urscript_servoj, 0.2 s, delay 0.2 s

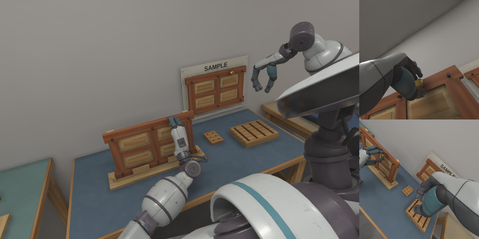R joints 96 58 -30 121 78 -102 32, 626 -283 1236, 0 0 -100, 95 31 -1, 20, tips 21 38 154, 34 78 155, 9 78 155. L joints 64 41 -59 115 -76 -65 107, 779 119 1077, 100 -1 -1, -1 -9 -100, 36, tips 21 -30 154, 33 -86 155, 9 -87 155. Torso joints 430. Base. Camera -65 370 1610, 82 -28 -50, -37 -93 -9
servoj([1.6798, 1.0090, -0.5169, 2.1049, 1.3544, -1.7808, 0.5530]) # right
rq_move(212) # right
set_thumb([0.021, 0.038, 0.154]) # right
set_index([0.034, 0.078, 0.155]) # right
set_middle([0.009, 0.078, 0.155]) # right
servoj([1.1152, 0.7130, -1.0297, 2.0007, -1.3229, -1.1274, 1.8691]) # left
rq_move(178) # left
set_thumb([0.021, -0.030, 0.154]) # left
set_index([0.033, -0.086, 0.155]) # left
set_middle([0.009, -0.087, 0.155]) # left
set_torso([0.430])
set_base([0.000, 0.000, 0.0000])

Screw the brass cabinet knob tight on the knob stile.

set_thumb([0.022, 0.038, 0.154]) # right
set_middle([0.009, 0.078, 0.154]) # right
servoj([1.0011, 0.3995, -0.8356, 1.9738, -1.1953, -1.4495, 2.2814]) # left
